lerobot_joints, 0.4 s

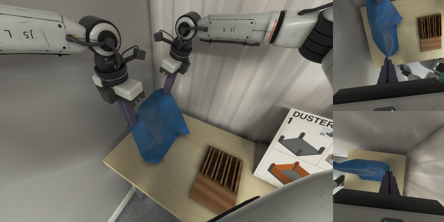R joints 110 41 -110 84 -76 69 5, 589 -211 246, 24 16 -96, 57 -82 0, 2. L joints 118 4 -114 82 -59 71 13, 465 -35 252, 4 -6 -100, -82 -58 0, 2. Torso joints 364. Base. Head -22 44. Camera 146 -31 587, 67 -27 -70, -38 -93 0
{"right_j1.pos": 109.5, "right_j2.pos": 40.7, "right_j3.pos": -109.8, "right_j4.pos": 83.8, "right_j5.pos": -76.4, "right_j6.pos": 68.6, "right_j7.pos": 5.4, "right_grip.pos": 1, "left_j1.pos": 118.0, "left_j2.pos": 4.1, "left_j3.pos": -113.9, "left_j4.pos": 82.0, "left_j5.pos": -59.0, "left_j6.pos": 70.8, "left_j7.pos": 13.1, "left_grip.pos": 1, "t1.pos": 363.7, "forward.pos": 0.0, "left.pos": 0.0, "turn_left.pos": 0.0, "pan.pos": -22.0, "tilt.pos": 44.1}

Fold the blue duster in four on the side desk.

{"right_j1.pos": 114.7, "right_j2.pos": 43.5, "right_j3.pos": -106.5, "right_j4.pos": 85.2, "right_j5.pos": -74.2, "right_j6.pos": 72.0, "right_j7.pos": 4.6, "right_grip.pos": 0, "left_j1.pos": 122.1, "left_j2.pos": 2.9, "left_j3.pos": -110.0, "left_j4.pos": 76.4, "left_j5.pos": -54.8, "left_j6.pos": 79.7, "left_j7.pos": 10.4, "left_grip.pos": 0, "t1.pos": 364.1, "forward.pos": 0.0, "left.pos": 0.0, "turn_left.pos": 0.0, "pan.pos": -22.1, "tilt.pos": 44.1}
